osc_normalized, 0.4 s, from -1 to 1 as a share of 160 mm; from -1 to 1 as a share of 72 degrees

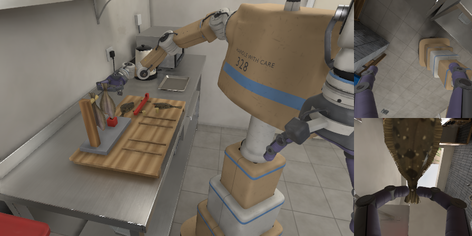R 504 -396 1147, 63 77 0, -77 63 0, 11, tips 0 -14 130, 0 13 131. L 321 345 1268, 0 0 -100, 0 -100 0, 126, tips 0 75 146, 0 -74 147. Base. Camera 601 453 1531, -38 -75 -54, -89 45 1

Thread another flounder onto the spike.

[0.042, 0.047, -0.001, 0.000, 0.000, 0.000, 1.00, 0.000, 0.000, 0.000, 0.000, 0.000, 0.000, 0.000, 0.000, 0.000, 0.000, 0.000, 0.000, -1.00, 0.000, 0.000, 0.000, 0.000, 0.000, 0.000, 0.000, 0.000, 0.000]
